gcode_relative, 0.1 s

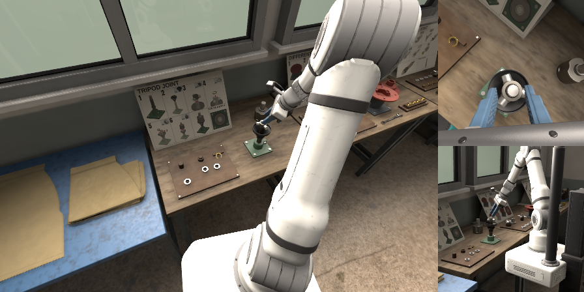R 568 -174 1027, 39 29 -87, 82 -54 19, 37. Camera -1 135 1575, 63 -12 -76, -19 -98 0

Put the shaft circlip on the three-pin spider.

G91 G1 X-2.1 Y9.3 Z-2.7 A-4.5 B-0.4 C5.3 S36.2
